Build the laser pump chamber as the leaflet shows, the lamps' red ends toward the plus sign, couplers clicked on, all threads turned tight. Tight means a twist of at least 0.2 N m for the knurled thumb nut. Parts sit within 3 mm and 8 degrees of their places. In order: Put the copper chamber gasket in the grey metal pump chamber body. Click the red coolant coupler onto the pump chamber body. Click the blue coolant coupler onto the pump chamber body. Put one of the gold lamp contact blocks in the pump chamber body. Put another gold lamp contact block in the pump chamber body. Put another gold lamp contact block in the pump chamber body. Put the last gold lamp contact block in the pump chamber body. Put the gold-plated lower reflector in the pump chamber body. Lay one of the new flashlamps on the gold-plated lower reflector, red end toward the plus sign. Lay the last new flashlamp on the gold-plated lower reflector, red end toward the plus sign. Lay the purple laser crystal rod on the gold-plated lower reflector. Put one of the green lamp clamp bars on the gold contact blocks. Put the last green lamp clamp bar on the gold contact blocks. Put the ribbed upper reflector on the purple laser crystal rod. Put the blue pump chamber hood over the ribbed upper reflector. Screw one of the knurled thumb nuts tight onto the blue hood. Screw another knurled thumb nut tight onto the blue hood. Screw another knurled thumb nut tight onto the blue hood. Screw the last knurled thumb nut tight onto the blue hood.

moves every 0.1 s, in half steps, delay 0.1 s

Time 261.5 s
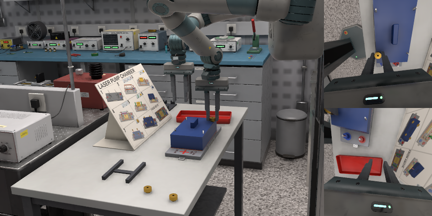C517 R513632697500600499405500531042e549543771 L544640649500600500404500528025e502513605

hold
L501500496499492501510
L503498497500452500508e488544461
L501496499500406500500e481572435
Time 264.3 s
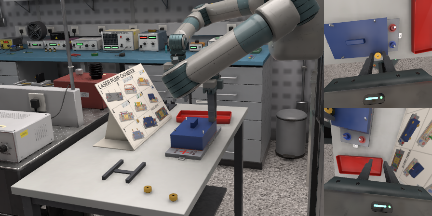C517 R513632697500600499405500531042e549543771 L544639649501600500520500598033e513578570

L501500499501584501500e473454505
L500498497500634500500
L501498499500654500500
L501500499500660500500
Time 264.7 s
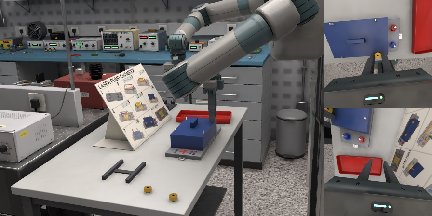C517 R513632697500600500405500531042e549543771 L544640648500600500538500592024e511576571

L501500499500662500500e464420521
L501500499500662500500
L501500499500662500500
L503500500500662500500
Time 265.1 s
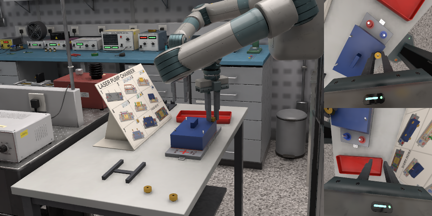C517 R513632697500600500405500531042e549543771 L544640648500600500596500529024e505563574

L503500500499662499500e475424532
L503500500499662499500
L504500498499664499500
L504500498499662499500e484424534
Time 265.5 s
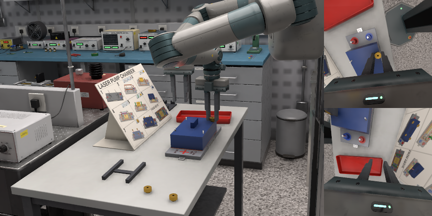C517 R513632697500600500405500531042e549543771 L544640648499600500583500444024e501552579

L503498497499662499490
L503500497499662499500
L503500497499662499500e494426544
L503500497499662499500
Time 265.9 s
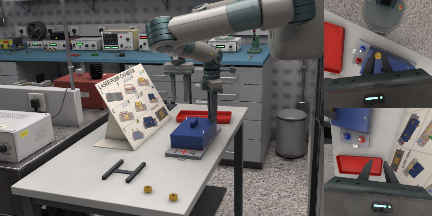C517 R513632697500600500405500531042e549543771 L544640648500600500508500400023e499540585

L503500497499662499500
L503500497499662499500e504428554
L503500497500648500500
L503498497500626500500
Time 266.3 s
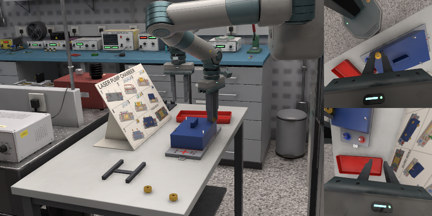C517 R513632697500600500405500531042e549543771 L544640648500600500427500431023e499529592

L503498497500598500500
L503498497500576500500e502490507
L503498497500552500500
L503498497500532500500e500510494
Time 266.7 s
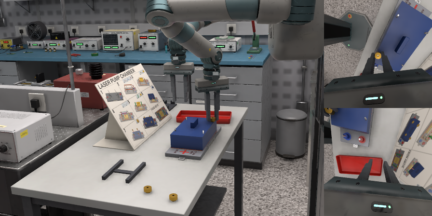C517 R513632697500600499405500531042e549543771 L544640648500600500402500483024e500522598

hold
hold
hold
hold
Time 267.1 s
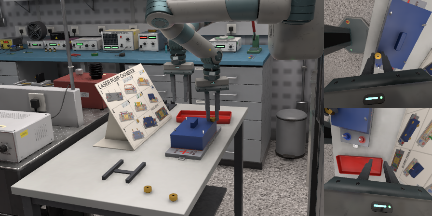C517 R513632697500600500405500531042e549543771 L544640648500600499400500495024e499523597

R498492514 L503498500500504500510
R492482531 L501496499500504500509
R483470558500502500500
R478460581 L500492497
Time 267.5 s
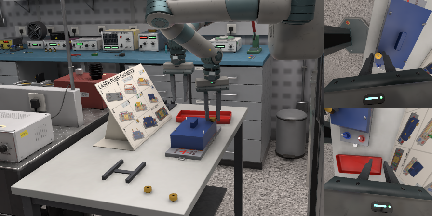C517 R513631699500600500405500531042e550542772 L544640648500600499400500496033e499523597

R470454601500504500500 L503482497
R462450613 L503470497
R448452619 L500464492500494500500
R435460618 L494462483500486500500
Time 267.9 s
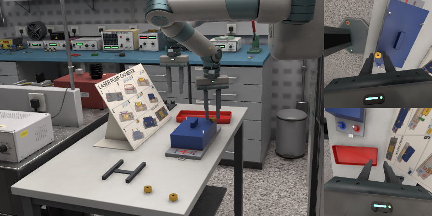C517 R508625714500600499405501532042e558537780 L544637648500600499400500497033e499521597

R421472612 L484464468501468501500
R406482607501498501500 L472470448501450501509
R396494597501496501500e470496480 L461480427500426500500
R389506588e458502468 L450488411500408500500
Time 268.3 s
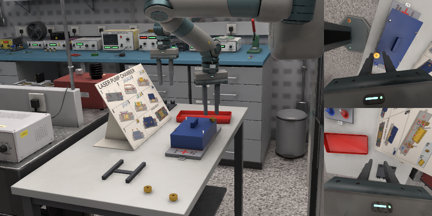C517 R496620733501600499405501532042e562534783 L542632645500600500402500483043e499517590

R383518579501496501500e442510453 L442496395500392500500
R383530571 L435502383500384500500
R388546556 L433508376500380500500
R396560539503502503500 L433514373500382500500e538540312
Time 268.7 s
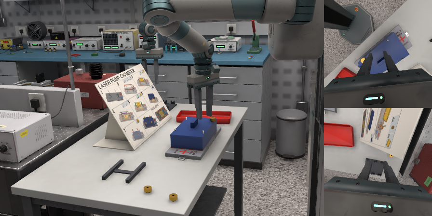C517 R477622746501600499405501530042e554535777 L533631630500600500425500434042e498519567

R410578516503506503500 L433518373500386500500
R424590499503508503500 L435520371499392501500
R444594486503508503500 L433524370499396501500e570536340
R466590478503508503500 L435524371499400501500e573530357
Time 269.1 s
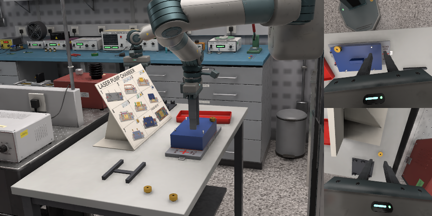C517 R462633751501600499405501532042e543542764 L522633610501600500480500402042e505524537

R490572476 L435526371499400501500e575524372
R508552480501504501500 L435526374500402503500e574514388
R512528487 L433526376499400501500
L431524376500398500500
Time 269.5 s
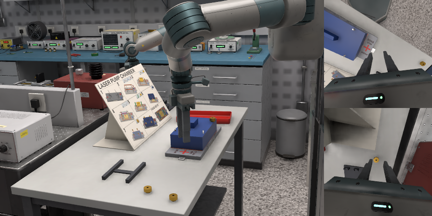C517 R458646748500600500407501536042e538550756 L511637589500600500535500406042e517528515

R506504497 L426522377500396500500
L422520379501392501500
L421518380499388501500e544510456
L421516383499386501500e536504465
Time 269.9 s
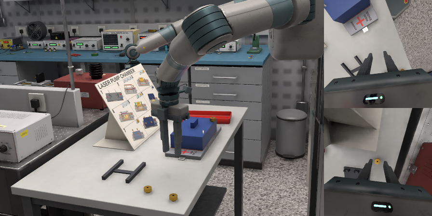C517 R458648747500600500407500536042e539551756 L499642570501600500580500440042e529530502

L422514390499388501500
L427514397499394501500
L436514411499408501500
L446514426499424501500
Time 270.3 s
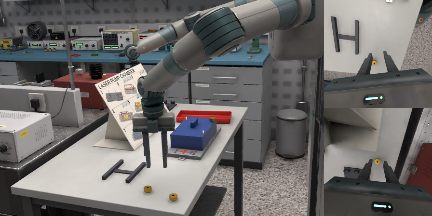C517 R458648747500600500407500536042e539551756 L487644552501600500600499498042e534531497

L460514446499444501500
L474514464500460503500
L485510481
hold
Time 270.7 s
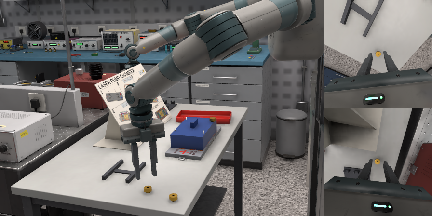C517 R458648747500600500407500536042e539551756 L479647541500600500594499534042e535533496

L500500497
hold
L503498500500500500500
hold
hold
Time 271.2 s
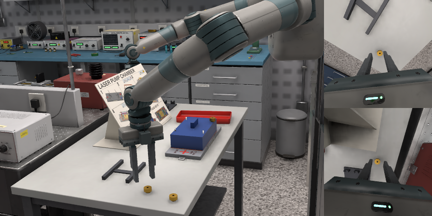C517 R458648747500600500407500536042e539551756 L478648540500600500592500538042e536534496

hold
hold
R504498501 L504498504
L503496506
hold
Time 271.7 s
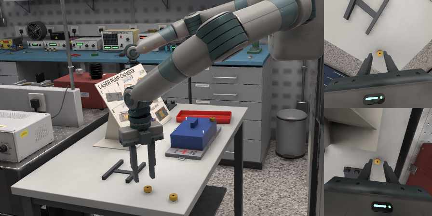C517 R458648747500600500407500536042e539551756 L478648540500600501592500538042e536534496

hold
hold
R506508506
R507518510
R509530511
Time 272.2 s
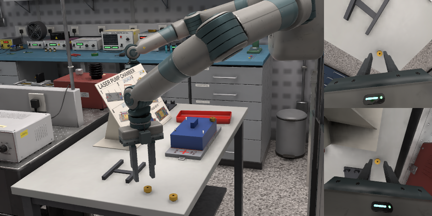C517 R459648747500600500407500536042e539551756 L478648541500600501592500538042e535534496

R509534508
R507536504
R506534503
R504528501
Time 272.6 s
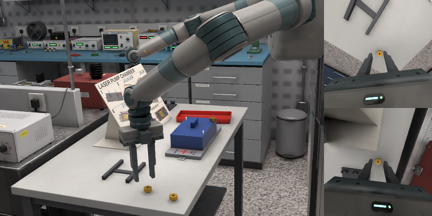C517 R459653749500600500407500536042e539554755 L478648541500600501592500538042e535534496

R503522500
hold
hold
hold
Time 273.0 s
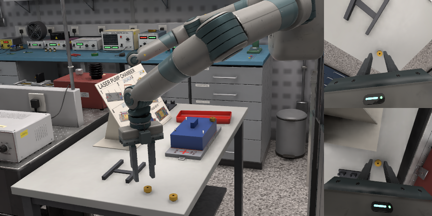C517 R460658749500600500407500536042e538557753 L478648541500600501592500538042e535534496

hold
R504498501501502501473
hold
hold
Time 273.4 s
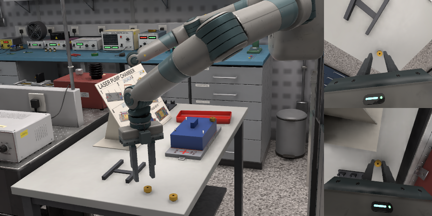C517 R459658749500600500407500536025e538557753 L478648541500600501592500538042e535534496

hold
R501492501
R502482504
R499466513499498501500
R496452524
